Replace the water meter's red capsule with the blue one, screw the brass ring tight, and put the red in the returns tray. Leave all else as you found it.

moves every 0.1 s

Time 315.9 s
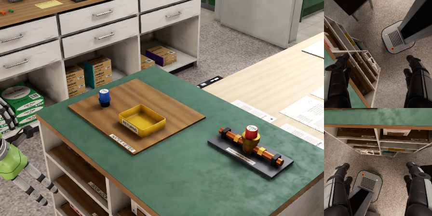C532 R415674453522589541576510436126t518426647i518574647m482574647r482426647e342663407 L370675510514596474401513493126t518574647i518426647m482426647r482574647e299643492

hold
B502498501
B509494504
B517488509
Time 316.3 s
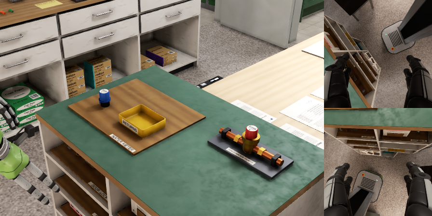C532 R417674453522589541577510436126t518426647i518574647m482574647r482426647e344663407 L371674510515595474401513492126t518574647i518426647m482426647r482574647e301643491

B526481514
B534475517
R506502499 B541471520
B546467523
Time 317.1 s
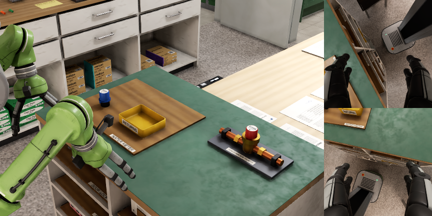C532 R463674464516589543585510448126t518426647i518574647m482574647r482426647e394663408 L411674515518596476403513479126t518574647i518426647m482426647r482574647e340643486

B553463527
B551464526
B546467524
B540471521
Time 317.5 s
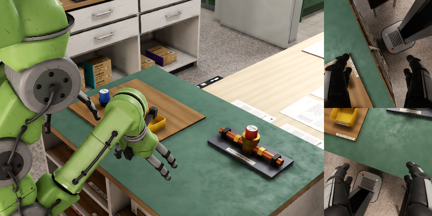C532 R489675473512589544588511454126t518426647i518574647m482574647r482426647e423663412 L432675519519596477405512471126t518574647i518426647m482426647r482574647e364643485

B533476517
B526481513
B518487509
B509494505
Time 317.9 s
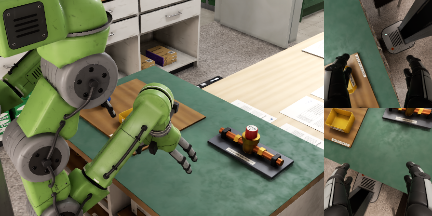C532 R500675478511589545590511457126t518426647i518574647m482574647r482426647e439663415 L442675522520596478406512468126t518574647i518426647m482426647r482574647e376643486

hold
hold
hold
hold
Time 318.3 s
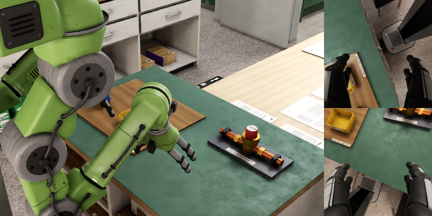C532 R499674478511589545590510458126t518426647i518574647m482574647r482426647e440663415 L440674522520595478406513468126t518574647i518426647m482426647r482574647e377643486

hold
R503500501500501501500 Lt500499500i500501500m500501500r500499500
R504498502500506503500t500506500i500494500m500494500r500506500 L503499501500499500500t500494500i500506500m500506500r500494500
R506496504500513506500t500512500i500489500m500489500r500511500 L504497502500497499500t500488500i500512500m500512500r500488500
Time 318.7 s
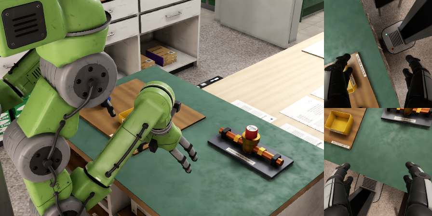C532 R500674478511589544587513452125t518430647i518570647m482570647r482430647e441663416 L442674523520595478407513467124t518570647i518430647m482430647r482570647e377643486

R510492508501524512500t500511500i500489500m500489500r500511500 L506495504500495499500t500489500i500512500m500512500r500488500
R515489512501534517500t500509499i500489499m500489499r500511499 L509493506501493499500t500491500i500511500m500511500r500489500
R520488515501540519500t500506500i500496500m500496500r500504500 L514490509501490498500t500494500i500511500m500511500r500489500
R521488515501543519500t500505500i500496500m500496500r500504500 L519488510500488497500t500495500i500511500m500511500r500489500
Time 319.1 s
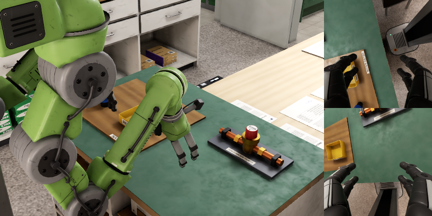C532 R507669484510591540545532416101t518442647i518559647m482559647r482441647e453663423 L447671526525595482412515455097t518558647i518445647m482445647r482555647e379643489

R521487515502544519500t500500501i500494501m500494501r500506501 L521487512500487496500t500495500i500511500m500511500r500489500
R520486515502544519500t500510502i500474500m500474500r500526500 L522485513500485496500t500493500i500511500m500511500r500489500
R519486514501544518500t500500499i500498500m500498500r500502500 L522485513500485496500t500492500i500511500m500511500r500489500
R519486514501544517500t500506500i500493500m500493500r500507500 L522484513500485495500t500491500i500505500m500505500r500495500
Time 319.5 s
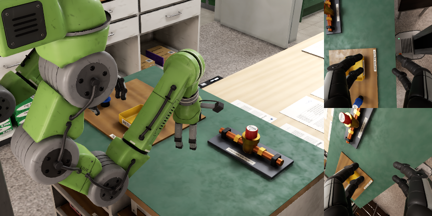C532 R517664490509593535474536410084t518447647i518546648m482546648r482454648e463655431 L457665532534593488424519437076t518549647i518458647m482458647r482542647e385642494

R520486515501545516500t500497499i500512499m500512499r500488499 L522484513500485495500t500491500i500505500m500505500r500495500e513505512
R520486515501546515500 L522485513500485495500t500491500
R520487514501546515500 L523485513499485494500t500500499i500505499m500505499r500495499
R519487514501545515500 L522485512499485494500t500487498i500525495m500525495r500475495
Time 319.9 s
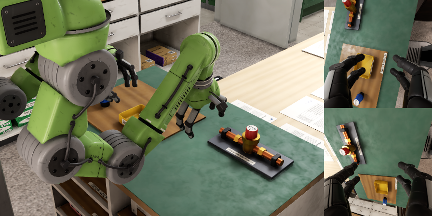C532 R526659497508595529416522450094t518445647i518554647m482554647r482445647e472646438 L468658538542590495442523422063t518542647i518463646m482463646r482537646e391643499

R520486514500546514500i500501500m500501500r500499500 L522484512499485494500t500497500i500501500m500501500r500499500
R519486514500546513500 L522484512499485494500t500486499i500513498m500513498r500487498
R519486515501547512500 L522484513498485494500t500503501i500488502m500488502r500512502
R520486515500547512500 L522484513498485493500
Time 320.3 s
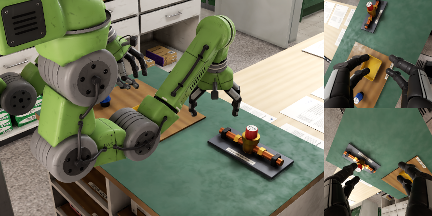C532 R535653504507597524402503518095t518445647i518555647m482555647r482445647e480636446 L478651544550587503464524410048t518534646i518470646m482470646r482530646e397642503

R520486514500547511500 L522484513498486493500
R519486514500547510500 L522485512498486493500
R519486514500547510500 L522485512498486493500e515501509
R519486514500547510500e511490510 L522485512498486493500e516501509
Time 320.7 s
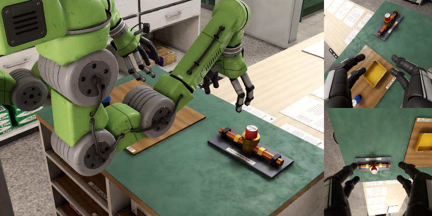C532 R544647510505598518438489578095t518445647i518555647m482555647r482445647e489626454 L489645550556582511486523404059t518538647i518462647m482462647r482538647e403641507

R519486515499547509500e510495509 L522484513498486492500e515499508
R520486515498547508500 L522484512497486492500
R520485515498547508500 L522485512497486492500
R520486515499548507500 L522485513497487492500
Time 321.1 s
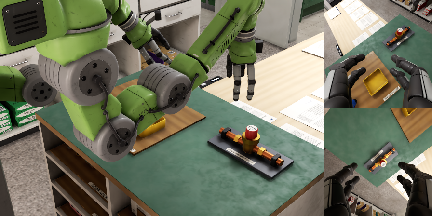C532 R553642517503599512505488599095t518445647i518555647m482555647r482445647e498616463 L499638556562576520509519402060t518538647i518462647m482462647r482538647e410640511

R520487514499548506500 L522485513497487491500
R519486514499548505500 L522485512497487491500
R519486514499548504500 L521485512497487491500
R519486514498548504500 L521485512497487491500
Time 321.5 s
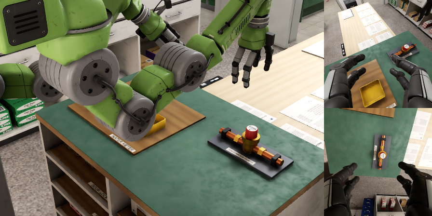C532 R562636523502600506571494570095t518445647i518555647m482555647r482445647e507607471 L510631562566569529530511405060t518538647i518462647m482462647r482538647e416638514

R519486514498548503500 L520486511497489491500
R519486514498548502500 L518487510497490492500
R518487513498546501500 L514489508497492493500
R517488512498542501500 L511492506498494494500
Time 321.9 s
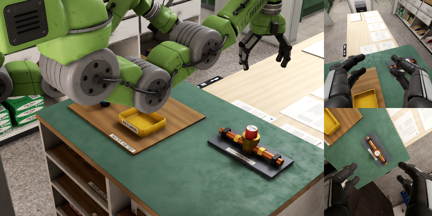C532 R571631529500600501600500507095t518445647i518555647m482555647r482445647e516597479 L518627567569564535544502410060t518538647i518462647m482462647r482538647e422635516

R512491509499531500500 L507495504499495496500
R506493505500520499500 L504496502500497497500
R502496501500510499500 L501497500500499498500
hold
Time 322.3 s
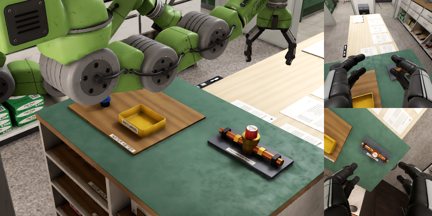C532 R574629532499600499598501481095t518445647i518555647m482555647r482445647e520593483 L520625568570562537547500412060t518538647i518462647m482462647r482538647e423635516

hold
hold
hold
hold
R496499497 L498499499
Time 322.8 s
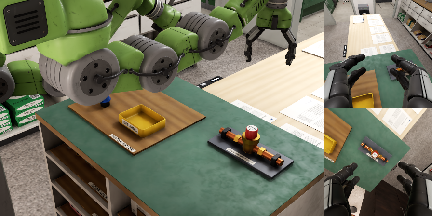C532 R574629532500600500598500481095t518445647i518555647m482555647r482445647e520593483 L520625568570562537547500412060t518538647i518462647m482462647r482538647e423635516

R495498497 L497498499
hold
hold
hold
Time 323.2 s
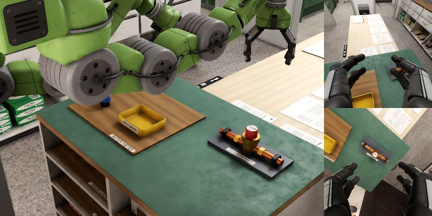C532 R573629532500600500598500481095t518445647i518555647m482555647r482445647e520593483 L519625568570562537547500412060t518538647i518462647m482462647r482538647e423635516

hold
R497501498 L499501500
R497505498e500506500 L499505499e501505501
R497510498e500512500 L498511499e502511501
R498515498e501516500 L498516499e502517501
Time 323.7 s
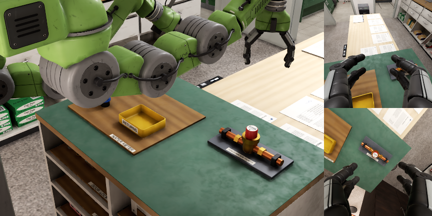C532 R573631532500600500598500481095t518445647i518555647m482555647r482445647e520596483 L520628568570562537547500412060t518538647i518462647m482462647r482538647e423638516

R498519498e501520500 L499520500e501520501
R498524498e500525500 L499524500e500522500
R498525498e500526500 L499525500e500523500
R497523498e500524500 L499523499e501523501
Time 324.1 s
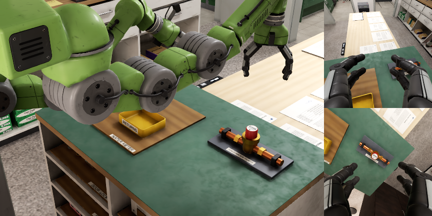C532 R573642532500600500598500481095t518445647i518555647m482555647r482445647e520606483 L520638568570562537547500412060t518538647i518462647m482462647r482538647e422647516

R497521498e500522500 L498521499e502522501
R497522498e500523501 L498522499e501522501
R498521498e501523501 L499522499e501522501
R498520499e501522501 L499521500e502521501
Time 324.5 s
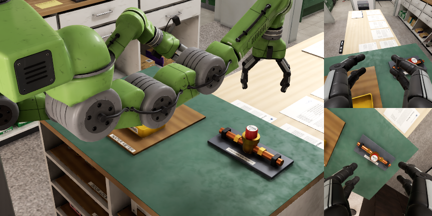C532 R573652531500600500598500481095t518445647i518555647m482555647r482445647e520616483 L519648568570562537547500412060t518538647i518462647m482462647r482538647e422657516

R498520499e500521500 L499521500e502521501
R497520498e500521500 L499521500e501521501
R497518498e500520500 L499518499e502519501
R497519498e500520500 L498518499e502519501
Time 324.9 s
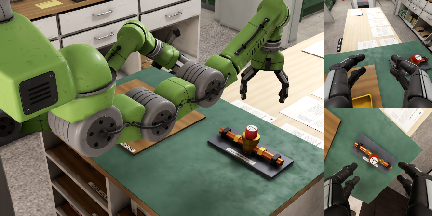C532 R573661532500600500598500481095t518445647i518555647m482555647r482445647e520625483 L520657568570562537547500412060t518538647i518462647m482462647r482538647e423666516

R498519498e500519500 L498519499e501519501
R498518498e501519500 L499519500e501518501
R498517499e501518501 L499517500e502518501
R497518499e500520501 L499518499e502519501
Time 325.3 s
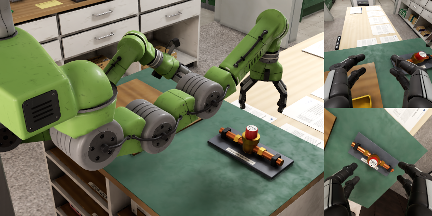C532 R573669532500600500598500481095t518445647i518555647m482555647r482445647e520634483 L519666568570562537547500412060t518538647i518462647m482462647r482538647e422675516

R497519498e500521500 L499520499e501520501
R498518498e500519500 L499519499e501519501
R498515498e501516500 L498515500e502517501
R498510498e501512501 L499510500e504514503
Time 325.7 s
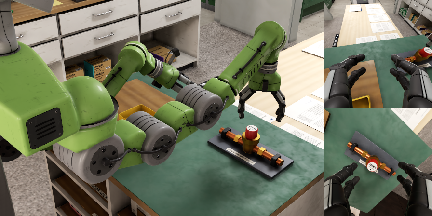C532 R573677532500600500598500481095t518445647i518555647m482555647r482445647e520642483 L519674568570562537547500412060t518538647i518462647m482462647r482538647e423683516

R498505498 L499505499
hold
hold
Re500501500 Le502500502
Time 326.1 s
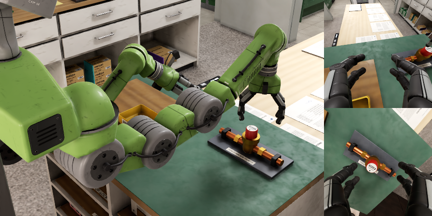C532 R573679531500600500598500481095t518445647i518555647m482555647r482445647e520643483 L519675568570561537547500412060t518538647i518462647m482462647r482538647e423685516

hold
Rt500502500i500499500m500499500r500501500
R496503499500501500500t500507500i500494500m500494500r500506500
R493508498500503500500t500512500i500488500m500488500r500512500
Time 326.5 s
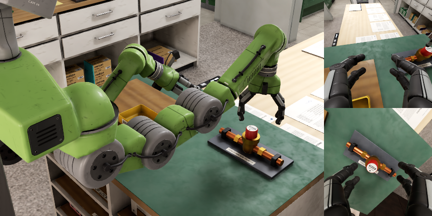C532 R573679531500600500598500481091t518447647i518554647m482554647r482446647e520644483 L520675568570562537547500412060t518538647i518462647m482462647r482538647e423685516

R489517497500505500500i500488500m500488500r500512500
R486526496500507500500t500506500i500488500m500488500r500512500
R487531497500508500500t500503500i500488500m500488500r500512500 L499499500
R491530498500508500500t500504500i500488500m500488500r500512500
